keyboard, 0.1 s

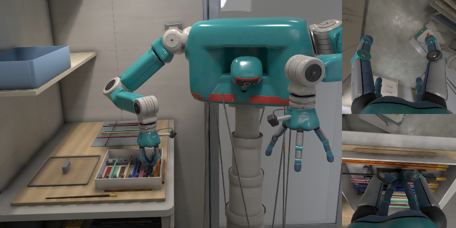R -97 551 1199, 1 100 1, -67 1 -74, 5, tips 0 -9 122, 9 0 122, 0 9 122, -8 0 122. L 305 377 837, 0 100 0, -94 0 35, 126, tips 0 73 123, 73 0 123, 0 -73 123, -73 0 123. Base. Camera 1387, -1 29 96, 100 4 0

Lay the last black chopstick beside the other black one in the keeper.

R> x5 thumb 0 -3 1 index 4 0 2 middle 0 4 2 ring -4 0 2
